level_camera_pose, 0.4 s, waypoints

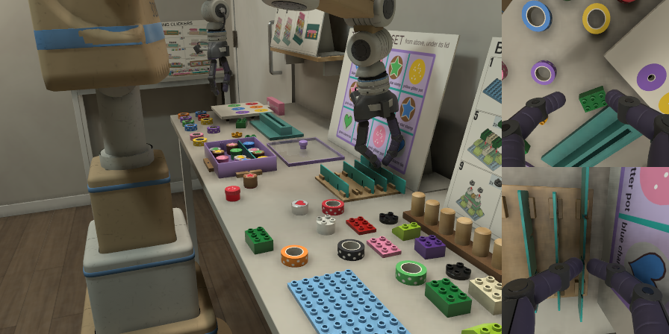R 256 314 904, 15 99 4, 95 -16 26, 3, tips 0 -10 145, 0 9 146. L -106 242 1450, 0 100 0, 44 0 90, 38, tips 0 27 146, 0 -27 147. Base. Camera 363, -2 33 94, 100 5 0
R564578476515599504595484526003t500500500i500500500 L473560612500600500544500590038t500500500i500500500 B500500500

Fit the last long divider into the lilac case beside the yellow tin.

R564581476515599504595484526006t500499500i500502501 Lt500499500
